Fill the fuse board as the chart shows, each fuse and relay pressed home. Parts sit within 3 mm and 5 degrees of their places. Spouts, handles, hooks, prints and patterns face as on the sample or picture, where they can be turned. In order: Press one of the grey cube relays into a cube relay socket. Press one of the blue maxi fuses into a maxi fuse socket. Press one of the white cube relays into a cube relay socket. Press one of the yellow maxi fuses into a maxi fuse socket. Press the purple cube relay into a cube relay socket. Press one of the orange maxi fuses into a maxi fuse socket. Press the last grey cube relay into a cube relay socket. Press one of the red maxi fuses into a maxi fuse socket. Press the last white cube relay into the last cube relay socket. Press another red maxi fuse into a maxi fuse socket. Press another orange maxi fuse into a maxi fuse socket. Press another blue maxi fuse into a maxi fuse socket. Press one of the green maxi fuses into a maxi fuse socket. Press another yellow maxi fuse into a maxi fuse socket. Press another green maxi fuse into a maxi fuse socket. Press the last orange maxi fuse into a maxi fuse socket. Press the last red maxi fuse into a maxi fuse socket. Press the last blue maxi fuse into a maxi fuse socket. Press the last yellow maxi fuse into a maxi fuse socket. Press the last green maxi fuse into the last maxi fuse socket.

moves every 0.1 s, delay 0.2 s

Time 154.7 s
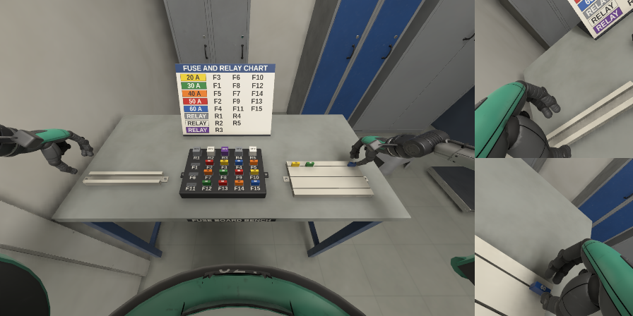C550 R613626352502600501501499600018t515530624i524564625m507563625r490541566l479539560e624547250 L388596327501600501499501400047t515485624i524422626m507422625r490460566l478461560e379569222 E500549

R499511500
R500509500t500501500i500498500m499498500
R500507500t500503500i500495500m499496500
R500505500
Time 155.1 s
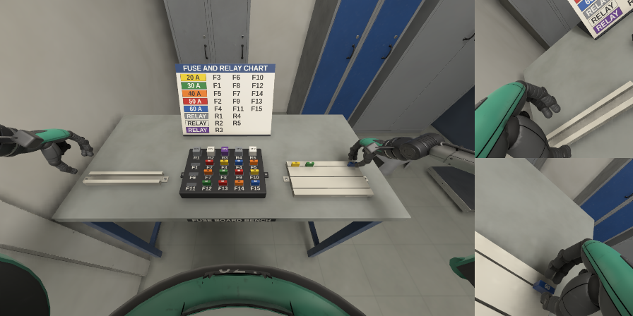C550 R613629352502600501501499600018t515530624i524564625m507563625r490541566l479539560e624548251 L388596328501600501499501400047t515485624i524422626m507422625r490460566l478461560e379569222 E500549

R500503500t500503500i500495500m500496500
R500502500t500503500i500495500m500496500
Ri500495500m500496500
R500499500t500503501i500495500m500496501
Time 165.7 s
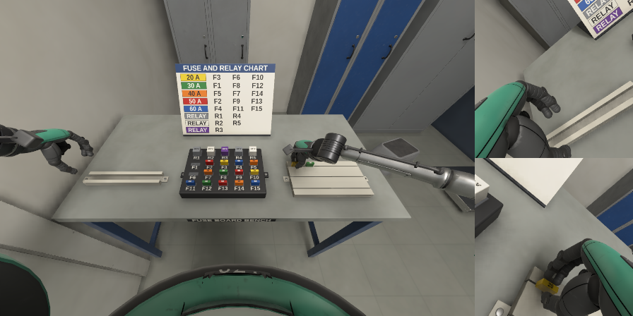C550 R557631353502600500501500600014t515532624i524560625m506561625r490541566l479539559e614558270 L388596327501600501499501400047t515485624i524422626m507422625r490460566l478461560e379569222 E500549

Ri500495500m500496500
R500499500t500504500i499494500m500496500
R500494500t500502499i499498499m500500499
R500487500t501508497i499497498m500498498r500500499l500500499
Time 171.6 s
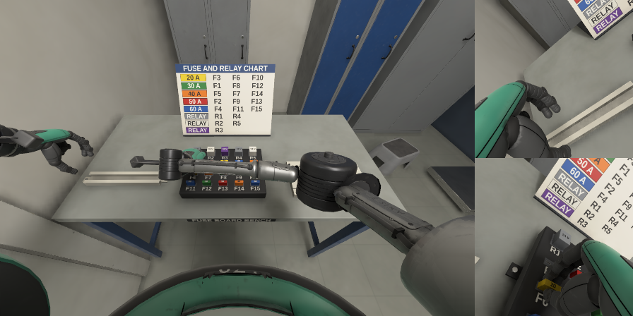C550 R459628341500600504507496600005t514536624i523556626m506557625r490543556l478541551e540572297 L388596328501600501499501400047t515485624i524422626m507422625r490460566l478461560e379569222 E500549

R517482502t501495500i500506500m500505500r500499501l500499501
R530484503i500506500r500500503l500499504
R543490505499500500500r500499505l500499503e542496505
R551497506499499500500m500502500r500497505l501499505e550497501
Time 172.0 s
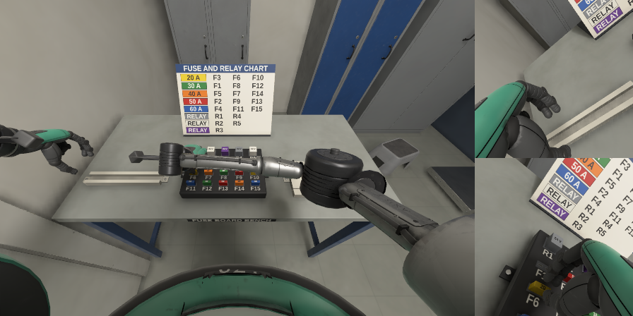C550 R462622341500600505507495600011t514534624i523559625m506560625r490543556l478541551e545571299 L388596328501600501499501400047t515485624i524422626m507422625r490460566l478461560e380569222 E500549

R554500506r500498505l501499504e551497497
R554500506499499499500r500499504l501499504e550496493
R553500506e549494490
R553500506r500500502e548493486
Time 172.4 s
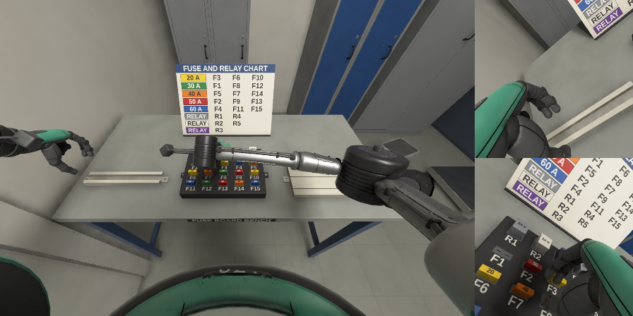C550 R482620343500600504506496600019t514530624i523563626m506564625r490540562l478540557e565570299 L388596328501600501499501400047t515485624i524422626m507422625r490460566l478461560e379569222 E500549

R553500506499499500500l500500501e547491483
R554500506r500500501e545489481
R554501506e542488478
R553501506500499499500e539487476
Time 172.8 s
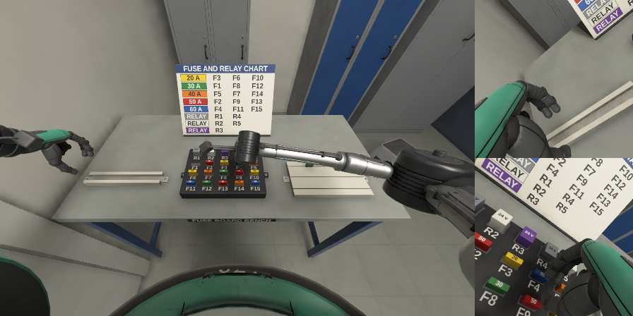C550 R505620346501600503505497600019t514530624i523563626m506564625r490541565l479539559e586567293 L388596328501600501499501400047t515485624i524422626m507422625r490460566l478461560e380569222 E500549

R553501506e536486475
R554502506499499499500
R554501506
R553501506
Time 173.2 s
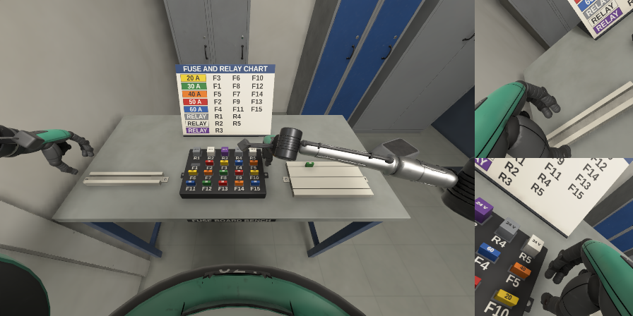C550 R529620348501600503504497600019t514530624i523563626m506564625r490541566l479539560e603561283 L388596328501600501499501400047t515485624i524422626m507422625r490460566l478461560e379569222 E500549

R553504506499499500500
R552506506
R545509505
R537511504
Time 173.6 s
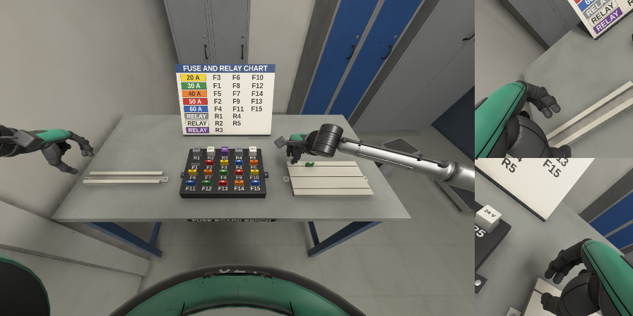C550 R552621351502600502502498600019t514530624i523563626m506564625r490541566l479539560e615555271 L388596328501600501499501400047t515485624i524422626m507422625r490460566l478461560e379569222 E500549

R526510503500499500500e505493492
R517507503
R508503502
hold
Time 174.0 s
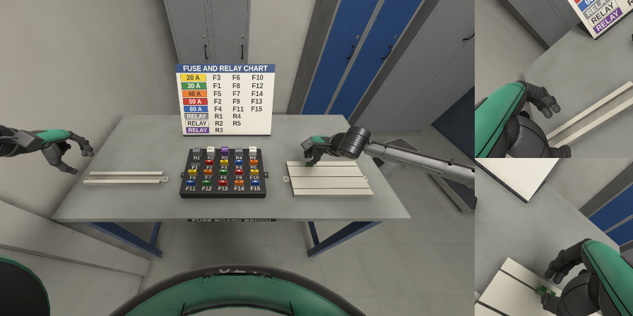C550 R568626352502600501501499600019t514530624i523563626m506564625r490541566l479539560e619552264 L388596328501600501499501400047t515485624i524422626m507422625r490460566l478461560e379569222 E500549

R500499500500500499500
hold
hold
R500505499
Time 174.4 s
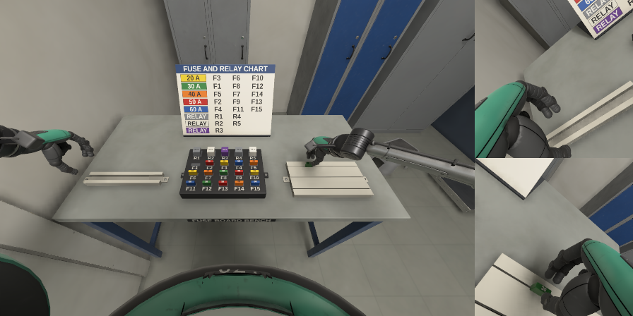C550 R571627353502600501501499600019t514530624i523563626m506564625r490541566l479539560e619552264 L388596328501600501499501400047t515485624i524422626m507422625r490460566l478461560e379569222 E500549

R501509499500501501500
R501511500
R500510500t501502500i500497500m500497500
R499508500499500500500t501504500i500495500m500495500
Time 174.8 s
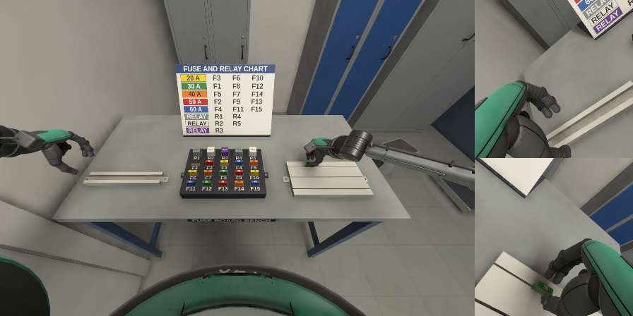C550 R571628353502600501501499600019t514530624i523563626m506564625r490541566l479539560e619552264 L388596328501600501499501400047t515485624i524422626m507422625r490460566l478461560e379569222 E500549

R500506500i500495500
Rt500503501i500494500m500495500
R500502499t500503501i500494500m500495500
Rt500504500i500494500m500495500
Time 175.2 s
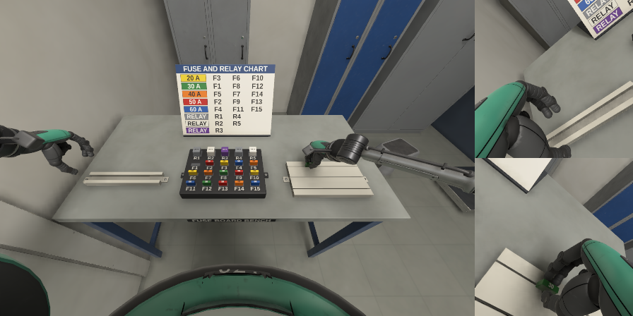C550 R571632353502600500502500600012t515533624i523559626m506560625r490541566l479539560e618554265 L388596328501600501499501400047t515485624i524422626m507422625r490460566l478461560e379569222 E500549

R500499500i500497500m500495500
R500494500t500506498i500497498m500498499
R500487500t501511496i499495497m499497497r500500498l500500498
R500476499t501515495i498493497m499495496r500500497l501500497
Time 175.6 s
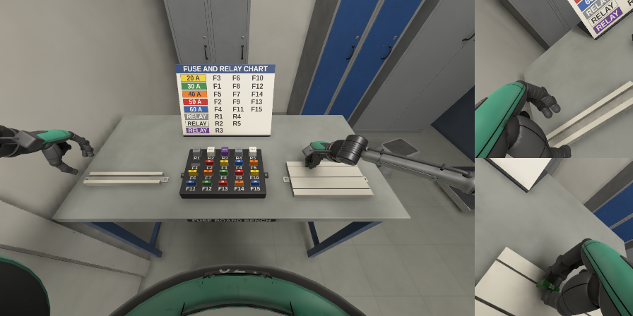C550 R571632353502600500502500600006t515534625i524555626m507556626r490541566l479539560e618554265 L388596328501600501499501400047t515485624i524422626m507422625r490460566l478461560e379569222 E500549

R497468499
R482469500t501513496r500500497l501501497
R465475500500500500500r500500497
R453485500l500500498
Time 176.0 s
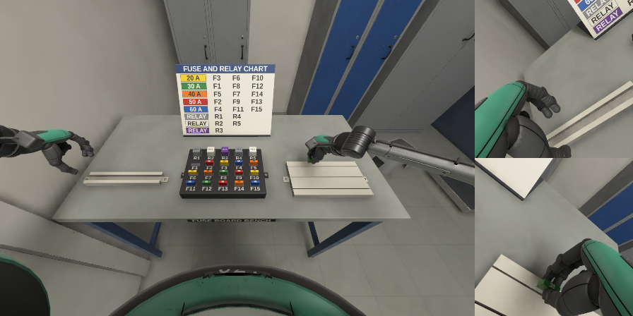C550 R570623352502600501502499600004t515536624i523555626m506556625r490541563l479539557e620551263 L388596328501600501499501400047t515485624i524422626m507422625r490460566l478461560e379569222 E500549

R447495500r500500497l500500498e482510529
R444499500
R444500499t502512496r499501497l500501498
R444500499501500500500
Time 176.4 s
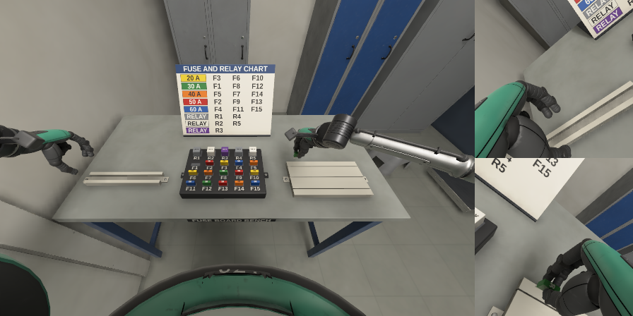C550 R552616352501600501502499600004t515536624i523555626m506556625r491541560l479540554e614553272 L388596328501600501499501400047t515485624i524422626m507422625r490460566l478461560e379569222 E500549

R444500499
R444499499i499492497r500501499l500501498e463510529
R444499499e460508528
R444499500e457508525
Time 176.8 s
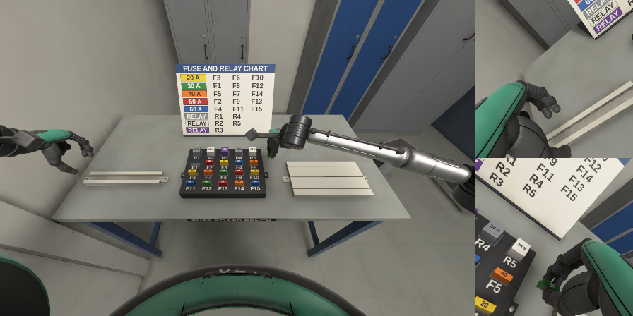C550 R527616352502600502502498600004t515536624i523555626m506556625r490541557l478541552e601560285 L388596328501600501499501400047t515485624i524422626m507422625r490460566l478461560e379569222 E500549

R444501499r500501499e455509521
R445499499501500501500e453507518
R445499499e452505515
R445499499e450503512
